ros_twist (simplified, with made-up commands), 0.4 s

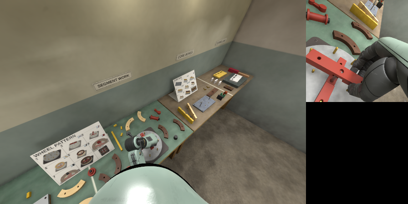R 436 -35 115, 3 2 -100, 46 -89 0, 20, tips 19 36 149, 31 74 150, 8 76 149, -14 51 68. Base. Head -9 45. Camera 111 -12 896, 70 -11 -71, -15 -99 0

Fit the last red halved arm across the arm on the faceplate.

twist: {linear: {x: 0.001, y: -0.002, z: -0.048}, angular: {x: 0.00, y: -0.02, z: 0.00}}
gripper: {position: 0.005}
thumb: {thumb_x: 0.000, thumb_y: 0.000, thumb_z: 0.000}
index: {index_x: 0.000, index_y: 0.000, index_z: 0.000}
middle: {middle_x: 0.000, middle_y: 0.000, middle_z: 0.000}
ring: {ring_x: 0.000, ring_y: 0.000, ring_z: 0.000}
cmd_vel: {linear: {x: 0.000, y: 0.000}, angular: {z: 0.000}}
head: {pan: 0.00, tilt: 0.00}
